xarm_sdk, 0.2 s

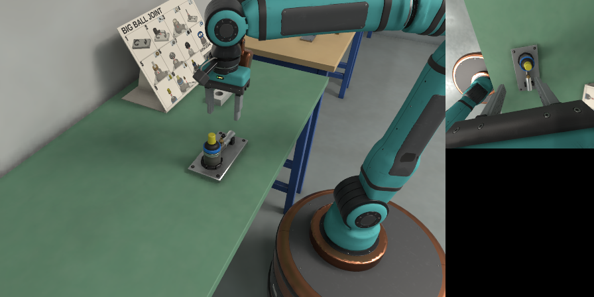R 412 268 1007, 0 0 -100, 98 19 0, 60. Camera 12 867 1506, 42 -63 -65, -83 -56 1
arm.set_servo_cartesian([412.4, 267.9, 1006.9, 179.8, 0.0, 101.1])
arm.set_gripper_position(467)

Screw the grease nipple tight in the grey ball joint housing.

finish()
